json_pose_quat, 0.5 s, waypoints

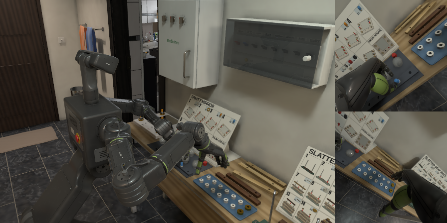R 321 -443 207, -1 0 -100, 100 -1 -1, 96, tips 15 -12 123, 21 106 124, 4 106 125, -13 107 122, -28 104 102. L 411 -143 59, -1 1 -100, -99 11 1, 9, tips 15 -29 124, 16 -64 126, 7 -43 74, -10 -40 66, -22 -39 60. Base. Camera -329 -1118 831, 51 77 -38, 83 -56 0
{"right": {"position": [0.321, -0.443, 0.207], "rotation": [0.006, -0.710, -0.704, 0.002], "gripper": 0.096, "thumb": [0.015, -0.012, 0.123], "index": [0.021, 0.106, 0.124], "middle": [0.004, 0.106, 0.125], "ring": [-0.013, 0.107, 0.122], "little": [-0.028, 0.104, 0.102]}, "left": {"position": [0.411, -0.143, 0.059], "rotation": [0.000, 0.667, -0.745, -0.004], "gripper": 0.009, "thumb": [0.015, -0.029, 0.124], "index": [0.016, -0.064, 0.126], "middle": [0.007, -0.043, 0.074], "ring": [-0.010, -0.040, 0.066], "little": [-0.022, -0.039, 0.060]}, "base": [0.000, 0.000, 0.000]}

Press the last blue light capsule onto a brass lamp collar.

{"right": {"position": [0.321, -0.442, 0.207], "rotation": [0.005, -0.710, -0.704, 0.002]}, "left": {"position": [0.412, -0.142, 0.035], "gripper": 0.010, "thumb": [0.015, -0.030, 0.124], "index": [0.015, -0.064, 0.126], "little": [-0.021, -0.039, 0.059]}}
